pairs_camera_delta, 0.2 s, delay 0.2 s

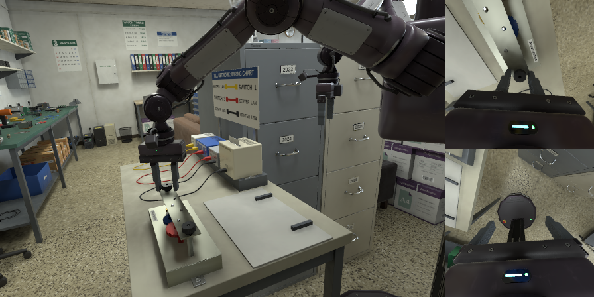R 357 -104 866, 6 96 27, 57 -26 78, 110. L -148 99 667, 6 96 28, -100 3 9, 36. Base. Camera 372, -5 -96 -27

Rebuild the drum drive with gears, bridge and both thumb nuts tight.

R: position x=+0 y=+0 z=+0 rotation rx=+0.0 ry=+0.0 rz=+0.1 | L: position x=+0 y=-1 z=-1 rotation rx=-2.3 ry=-42.0 rz=-11.8 | base forward=+0 left=+0 turn_left=+0.0
